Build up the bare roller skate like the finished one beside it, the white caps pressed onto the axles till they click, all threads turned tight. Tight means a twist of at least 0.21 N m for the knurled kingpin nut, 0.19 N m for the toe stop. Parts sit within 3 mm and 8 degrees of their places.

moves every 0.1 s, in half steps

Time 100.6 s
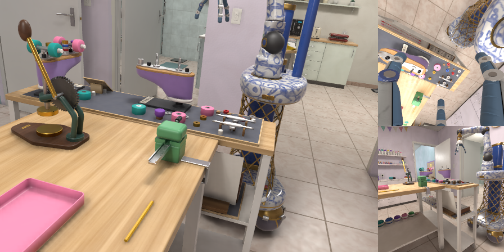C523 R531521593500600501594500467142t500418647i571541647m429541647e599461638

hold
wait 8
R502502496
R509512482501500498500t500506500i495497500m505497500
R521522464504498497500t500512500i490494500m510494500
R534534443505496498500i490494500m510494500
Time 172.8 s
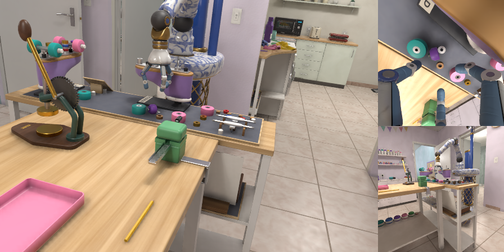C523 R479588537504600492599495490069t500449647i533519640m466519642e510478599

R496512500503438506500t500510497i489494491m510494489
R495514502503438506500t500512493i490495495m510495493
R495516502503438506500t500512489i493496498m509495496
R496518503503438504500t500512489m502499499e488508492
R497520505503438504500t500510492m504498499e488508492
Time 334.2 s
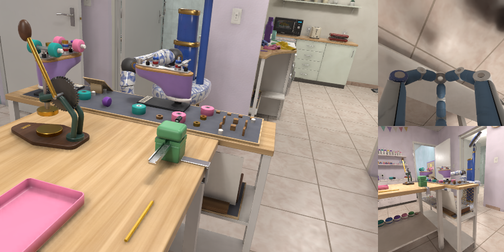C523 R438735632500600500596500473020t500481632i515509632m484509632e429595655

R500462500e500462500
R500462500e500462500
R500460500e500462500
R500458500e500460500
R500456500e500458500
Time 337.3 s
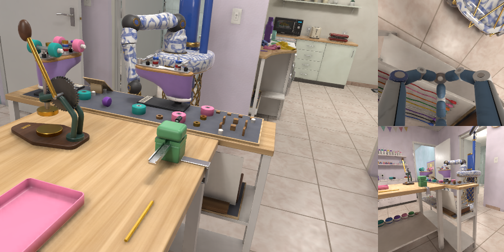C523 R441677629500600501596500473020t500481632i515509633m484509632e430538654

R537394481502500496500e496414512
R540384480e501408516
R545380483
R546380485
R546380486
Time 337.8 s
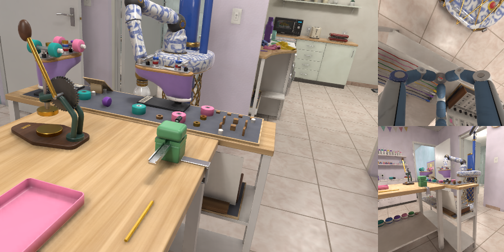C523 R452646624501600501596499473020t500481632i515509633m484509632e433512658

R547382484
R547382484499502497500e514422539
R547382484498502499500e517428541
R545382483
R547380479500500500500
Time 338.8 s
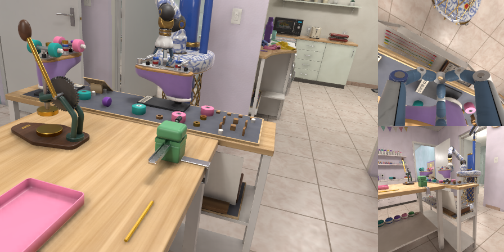C523 R477580615498600498596501471020t500481632i515508633m484509632e449474678

R543386482
R539398482500502500500
R533414484
R527432487500500500500
R518448491
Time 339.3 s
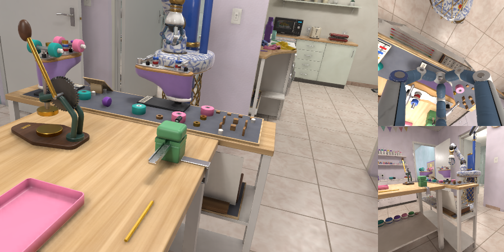C523 R487554610497600498595502469020t500481632i515508633m484509632e458467683

R509472496
hold
Rt500505498i492496495
hold
hold
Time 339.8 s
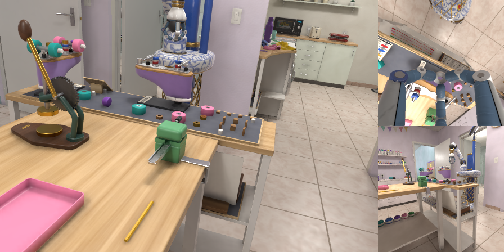C523 R488551610497600498595502470020t500481633i515508633m484509632e459467683

B504502500
R500498500 B512506500
B521511500
B528515500
B533518500
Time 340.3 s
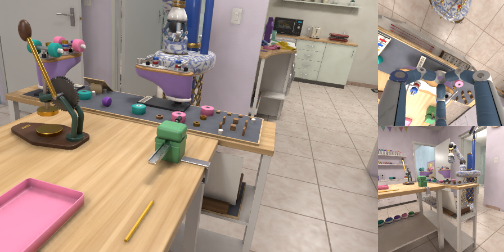C523 R490551601497600498595502470020t500481633i515509633m484509632e460467674

B536519500
B539520499
B539521499
B537520500
B534518500
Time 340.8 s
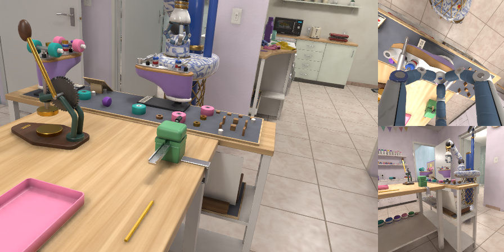C523 R493551577497600498595502469020t500481633i515509633m484509632e464467650

Rm506497496 B529515500
B522512500
B514508500
Rt500503498i495497497m504498498 B506503500
hold
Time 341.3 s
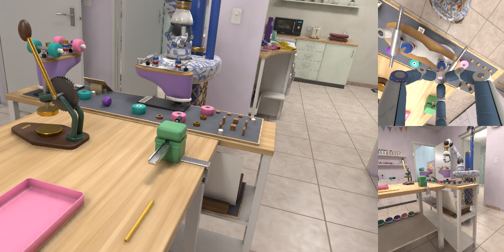C523 R495551565497600498595502469020t500481633i515509633m484509632e465467638

hold
hold
hold
hold
R500508500
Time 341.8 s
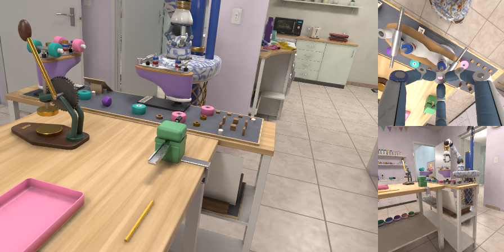C523 R495551565497600498595502469020t500481633i515509633m484509632e465467639

R502516501
R502514501
R502508501
R500504500
hold
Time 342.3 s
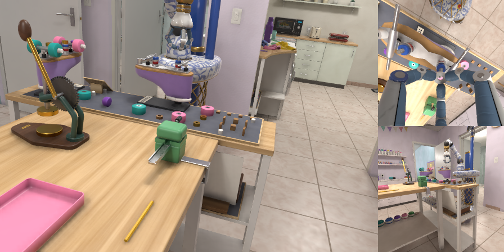C523 R495554565497600498595502469020t500481633i515509633m484509632e465467638

hold
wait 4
R501502498
R501506498502500501500
R502508496504500502500
R502510496504500502500
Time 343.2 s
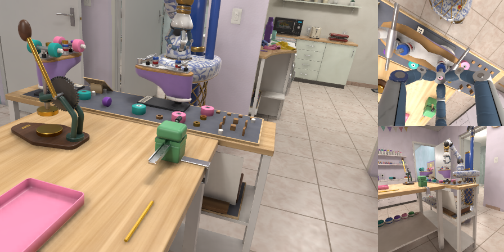C523 R496555565497600499595503469020t500481633i515509633m484509632e465468636

R502510496504500502500
R500508496
R502510496502500501500
R502510496504500502500
R501510498t500504497i495496496
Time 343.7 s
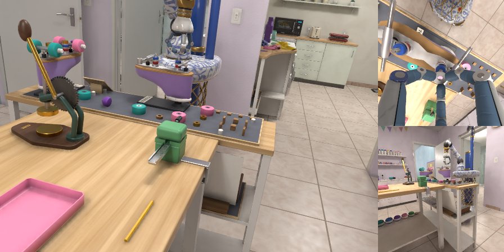C523 R496558564495600502595505469020t500481633i515509633m484509632e465470632

R501510498
R500508500
R500508500
R500508500
R499506502
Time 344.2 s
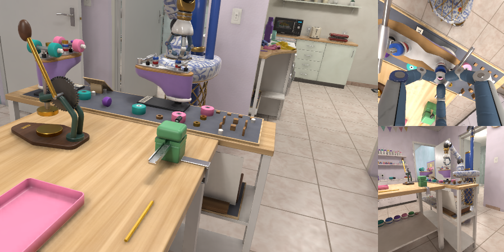C523 R496560564495600502595506470020t500481633i515509633m484509632e465471631

R499504502
R500506500
R500508500
R500510500
R500510500
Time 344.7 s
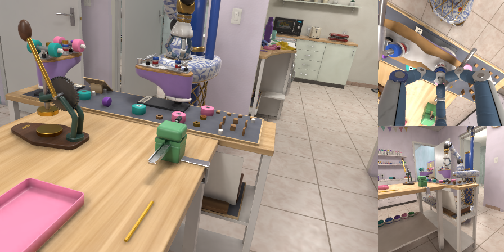C523 R496563564495600503595506470020t500481633i515509633m484509632e464472630

R500508500
R500508500
R500506500
R500504500
hold
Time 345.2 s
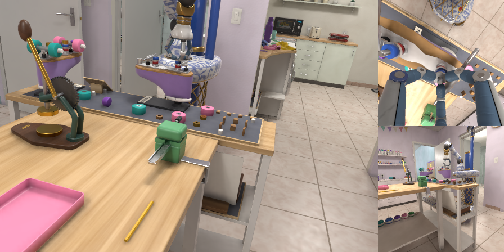C523 R496564564495600502595506470020t500481632i515509632m484509632e464472629

hold
Rt500505497i494496496
Ri494495496m505497498
Rt500506497m506497497
Rt500505497m505497497
Rt500502499i497498499m502499499
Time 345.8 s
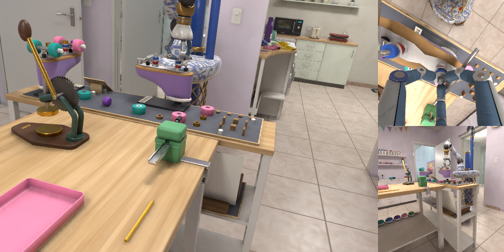C523 R496565564495600502595506470020t500481632i515508632m485509632e464472629

Rt500499500i500501500m499500500
Ri501501500
Rt500498500i502501500m498501500
Rt500497500i503502500m497502500
Rt500495500i504502500m496502500
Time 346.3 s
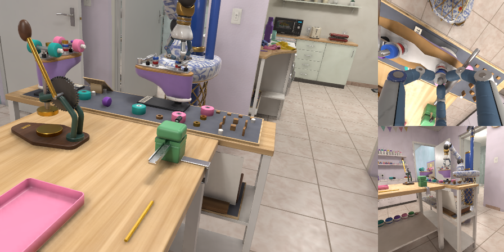C523 R496565564495600502595506470025t500478632i517510632m482510632e464472629

Ri505503500m496502500
hold
Rm498501500
hold
R500488500
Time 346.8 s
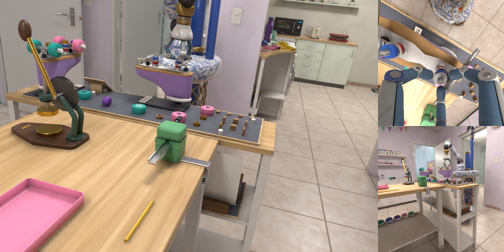C523 R496564564495600502595505470033t500475632i521512632m479512633e464472629

R500470500
R504460484500492500500
R510458458501482498500
R521476430502470496500
R528502406502460496500
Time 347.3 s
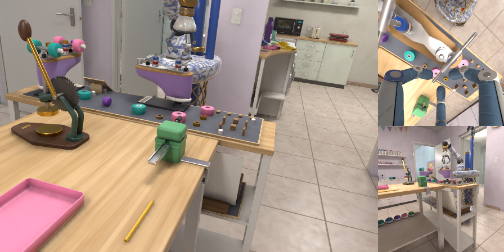C523 R499556552496600503599504487034t500475632i521512632m479512633e465476624

R535530399499454497500
R538554400499452497500
R539570412497450496500
R538584423497448496500e533592432
R538592434496450498500e538592441
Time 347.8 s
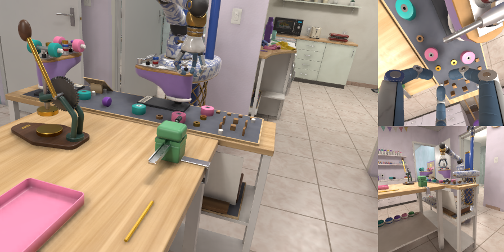C523 R510573528499600503594500533034t500475632i521512632m479512633e474500600

R540598440495452497500
R537596450495458497500
R530590459496464500500
R525578470496472500500
R517566480496482498500
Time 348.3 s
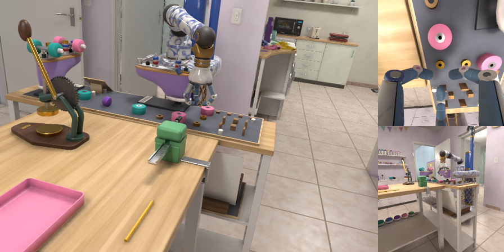C523 R518597516500600501578499563034t500475632i521512632m479512633e486521590

R508548488497488501500
R503532495497494501500
R503518499
R500510500
hold
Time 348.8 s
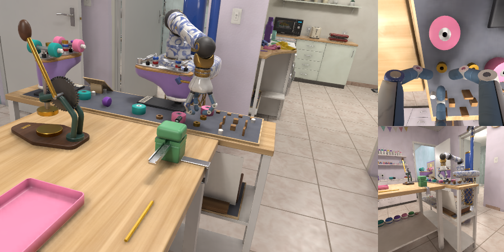C523 R519604515500600500575500566034t500475632i521512632m479512633e488527589

hold
hold
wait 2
R501520503
R502540505
R500544504
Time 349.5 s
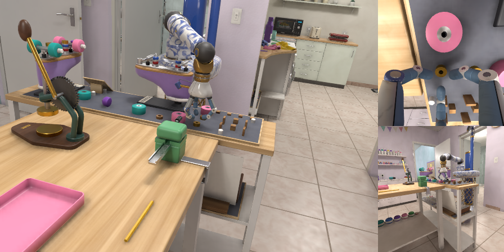C523 R519610516500600500575500566034t500475632i521512632m479512633e488529589

R501538503
R501528503
R500518500
R500510500
R500506500
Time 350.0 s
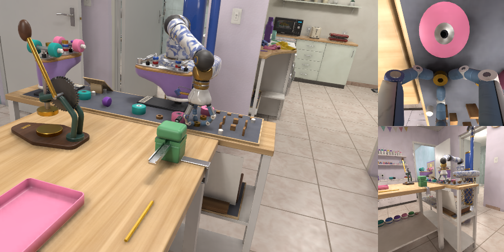C523 R519616516500600500575500566034t500475632i521512632m479512633e488532589

hold
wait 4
Rt500506500i496498500m504498500
hold
Ri496498500m504498500
Rt500504500i496498500m504497500
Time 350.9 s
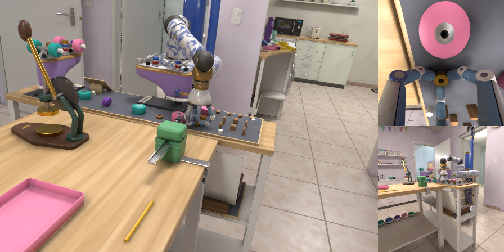C523 R519616516500600500575500566025t500480633i518510632m482511633e488532589

Rt500498500i496498500m500499500
Rt500500499i497499499m503498498
Rt500505496i491495494m510495494
Rt500510494i489493491m514493491
Rt500509495m512494492
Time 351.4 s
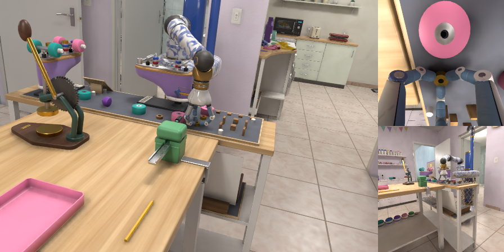C523 R519616516500600500575500566022t500481631i516509632m484509632e488532589

R500500500t500509496i488494493m512494493
R500490500
R497474501500498500500
R490452502500494500500m512493492
R483428502501490498500e478464504
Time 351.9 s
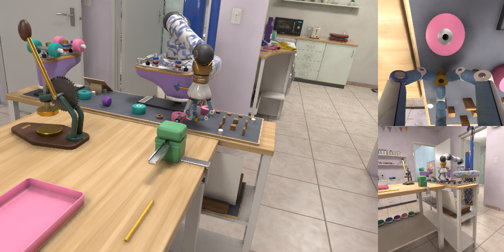C523 R518608516500600500573500568021t500481632i516509632m483509632e487529589

R469410504501486498500e466454509
R453396507500478500500t500509495i488492491m513493491e459444515
R443388514502474501500t500510494i486491490m515492489
R442386520503472499500t500511493i485490488m517491488
R447390533501470498500t500512493i484490488m517490487
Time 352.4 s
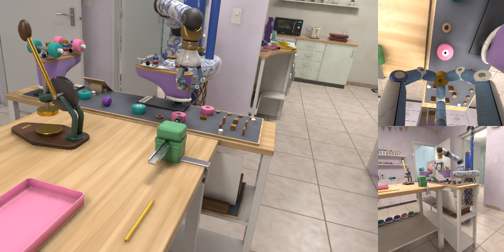C523 R504579520500600500556500583021t500481632i516509632m484509632e476513594

R453394552501470498500
R461404575502472501500
R475418593502476501500e435424572
R484436604501480498500
R490456610501482498500
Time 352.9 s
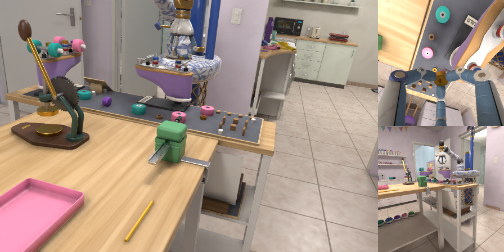C523 R496557544500600499535501594021t500481632i516509632m484509632e458491613

R494472603502486501500
R498482587503492499500
R500488565503496499500
R499494545
R502496526503498499500
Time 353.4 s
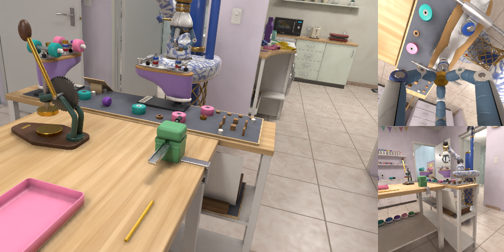C523 R496553563499600499529501596021t500481632i516509632m484509632e452479630

R500498513t500510493i486491489m515491489
R499498506t500508495i489492492m512493492
hold
hold
hold
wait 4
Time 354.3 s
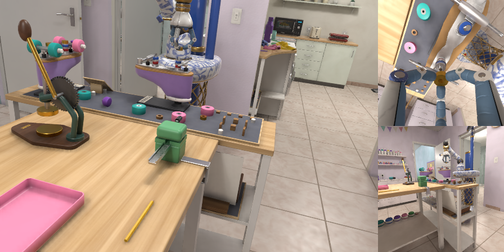C523 R496553564500600500529500596021t500481632i516509632m484509632e452478631

R500502500
R500506500
R500508500e493508496
R500510500
R500510500
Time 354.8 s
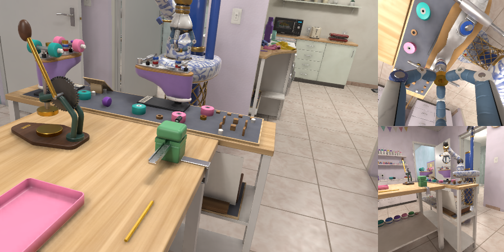C523 R496555564500600500529500596021t500481632i516509632m484509632e451479630

R500510500501500498500
R500510500
R500510500498500499500
R500510500
R500510500
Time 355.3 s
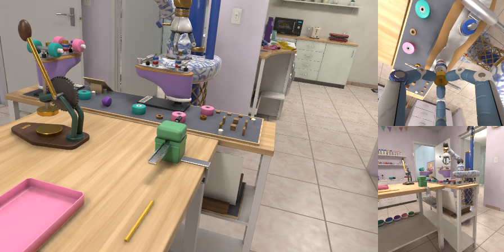C523 R496558564501600499529500596021t500481632i516509632m484509632e450480630

R500510500
R500508500
R500506500
R500506500
R500506500
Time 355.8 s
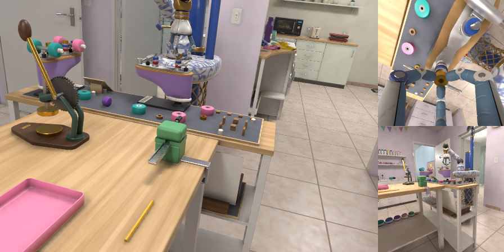C523 R496560564501600499529501596021t500481632i516509632m484509632e450481629

R499506502
R499506502
R500504500
R500502500t500509495i488492491m513493491
R500500500t500508495i489492492m512493492
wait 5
R500500500500546500500t500507496i490493493m511494493
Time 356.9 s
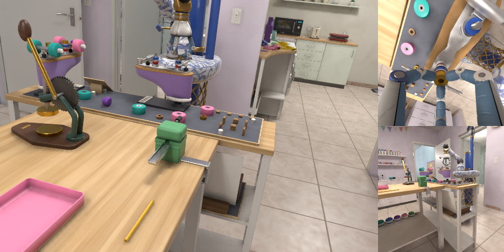C523 R496561564500600499529501596021t500481632i516509632m484509632e449481629

R498500499500590500500t500506497i491494494m510494494
R498498499502604501500t500507496m510494493
R498498499503606499500i490493493m511494493
R498500499500608500500t500508495i489493492m512493492e535474511
R497498501499608502500t500508496m511493493
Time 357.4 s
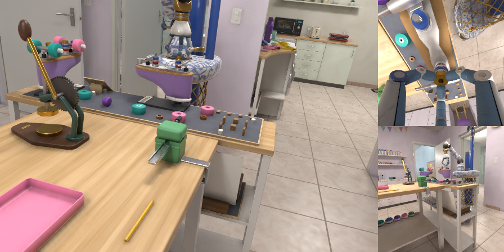C523 R496561564500600499595500531021t500481632i517509632m484509632e459473632

R497498501500606500500t500507496i489493493
R497498501500606500500m510493493
R497498501500606500500
R497498501502606501500
R499498502503606499500e526490502
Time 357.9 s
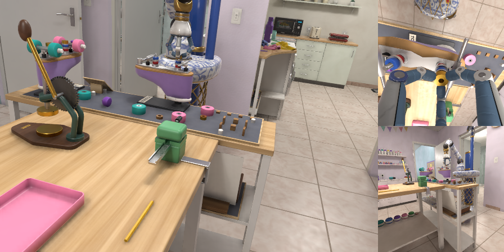C523 R495561564499600500576500435021t500481632i517509632m484509632e470467634

R499498502500606500500
R499498502500606500500
R499498502500606500500
R499498502500606500500
R501498503500606500500
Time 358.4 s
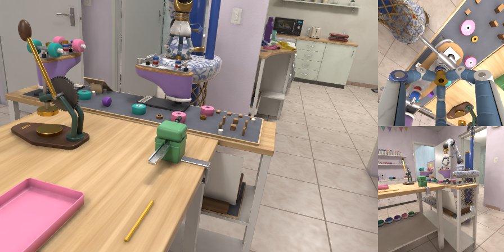C523 R495561564499600500484500401021t500481632i517508632m484509632e477465635

R501498503500606500500e515496501
R502498501500608500500
R502498501501608498500
R502498501501606498500
R502498501502604501500
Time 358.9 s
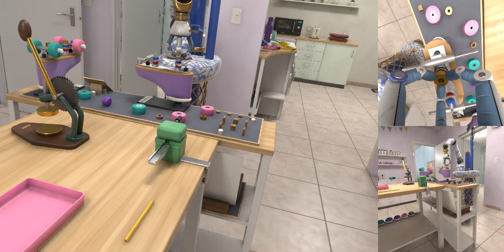C523 R495562564500600501407501463021t500481632i517508632m484509632e482464636

R503498499502606501500
R503498499500606500500
R503498499500606500500
R501498498500606500500
R501498498500606500500
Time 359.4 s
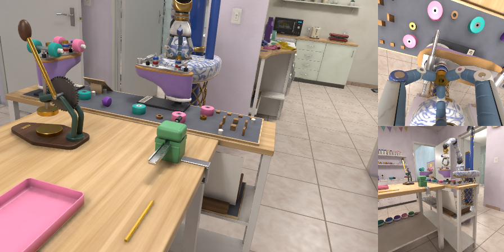C523 R496562564501600501420500560021t500481632i517508632m484509632e487463636

R501498498500606500500
R501498498500600500500e507500499
R501498498500562500500
R501498498500520500500
hold
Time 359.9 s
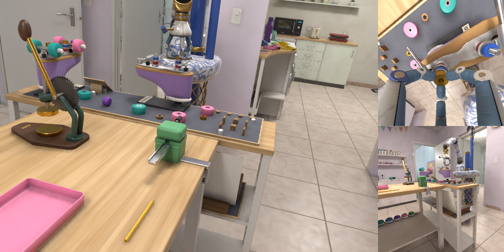C523 R496562564501600500477500597021t500481632i517508632m484509632e489463637

hold
R500500500500500500500i489494492m509493493
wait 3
Rt500504498i493496496m506496496
Rt500501500i499499500m501499500
Rt500499500i501500500m499500500
Rt500498500i501501500m499501500
Rt500498500i502501500m498501500
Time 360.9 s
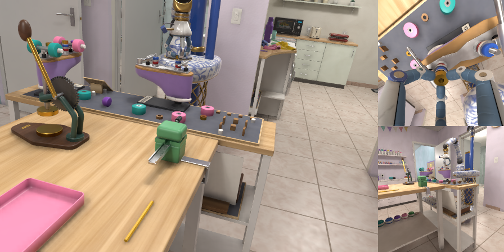C523 R496562564501600500477500597025t500479632i518510633m482510633e489463637

Rt500498500
hold
hold
R500500500500482500500i500501500m499501500
R500498500500438500500
R500498500499404502500
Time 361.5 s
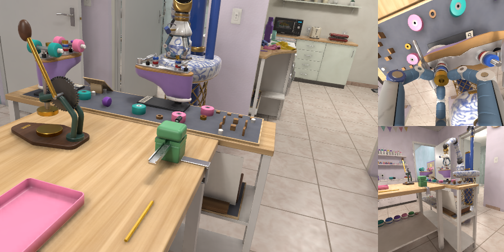C523 R496562564501600500448500585029t500477632i519511633m481511633e489463636

R500500500499394502500
R500500500500392500500
R498500499500392500500
R500500500500392500500
R500500500500392500500
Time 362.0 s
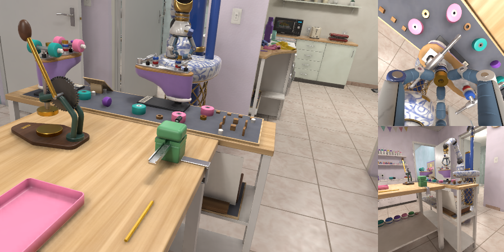C523 R496562564500600501400500498029t500477632i519511633m480511633e485463636

R500500500498392499500e478502500
R498500499498392499500
R498500499498392499500
R500500500500394500500
R499500502499394502500
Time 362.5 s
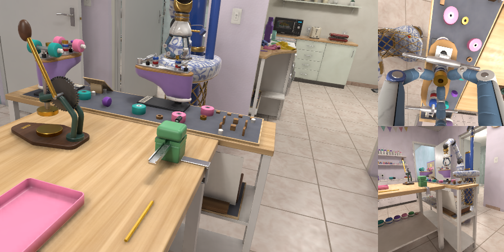C523 R496562564500600500451500413029t500477632i519511633m480511633e480464635

R500500500498392499500e473506500
R502500501500392500500
R500500500500392500500
R500500500500392500500
R498500499500392500500e467512494
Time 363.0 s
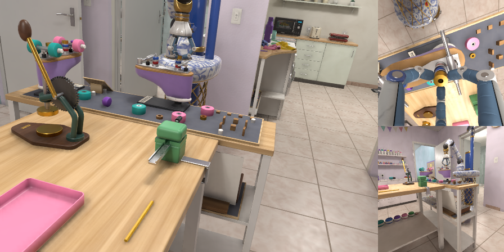C523 R496562564500600500551500414029t500477632i519511633m480511633e473466635

R500500500500392500500
R499500502500392500500
R499500502500392500500
R500500500498394499500e462522491
R500500500498394499500
